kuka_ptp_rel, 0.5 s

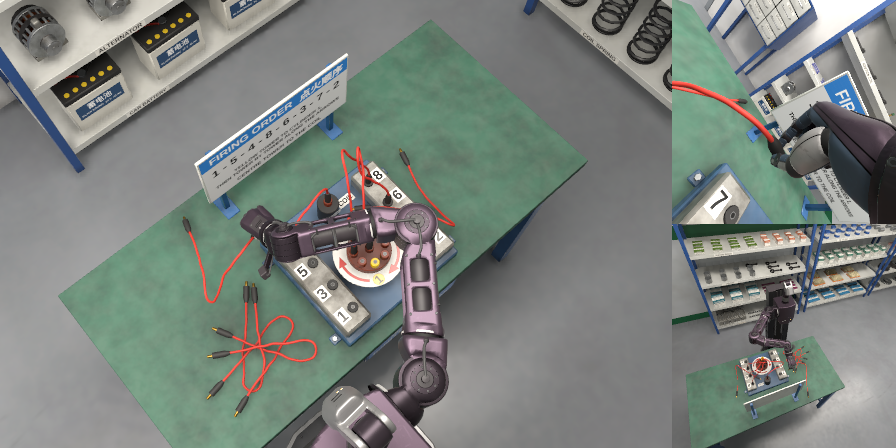R joints 95 46 -94 109 49 -71 55, 572 -151 211, 17 -20 -97, 97 22 13, 3, tips 11 29 104, 14 50 105, 5 38 53, -9 36 47, -18 35 43. Torso joints 653. Base. Camera 9 123 1744, 28 -25 -93, -66 -76 1

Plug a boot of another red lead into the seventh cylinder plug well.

PTP_REL {A1 10.37, A2 19.55, A3 0.09, A4 9.46, A5 15.88, A6 2.39, A7 14.93}
GRIP(0.0)
